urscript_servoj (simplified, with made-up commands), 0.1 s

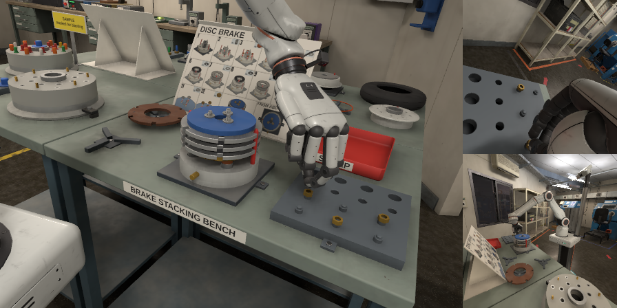R joints 29 35 92 -65 87 102, 479 -394 948, -5 -3 -100, -73 -68 6, 0, tips 23 60 172, 32 78 175, 9 79 175, -14 57 91, -30 56 82. Torso joints 562. Base. Camera -93 -377 1264, 86 22 -46, 28 -96 7
servoj([0.4978, 0.6107, 1.6136, -1.1338, 1.5114, 1.7867])
rq_move(255)
set_thumb([0.023, 0.060, 0.172])
set_index([0.032, 0.078, 0.175])
set_middle([0.009, 0.079, 0.175])
set_ring([-0.014, 0.057, 0.091])
set_little([-0.030, 0.056, 0.082])
set_torso([0.562])
set_base([0.000, 0.000, 0.0000])

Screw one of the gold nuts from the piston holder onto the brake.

servoj([0.5025, 0.6260, 1.6028, -1.1340, 1.5148, 1.7982])
rq_move(220)
set_thumb([0.022, 0.046, 0.177])
set_index([0.033, 0.087, 0.178])
set_middle([0.009, 0.086, 0.177])
set_ring([-0.014, 0.057, 0.094])
set_little([-0.030, 0.056, 0.085])
set_base([0.000, 0.000, -0.0001])
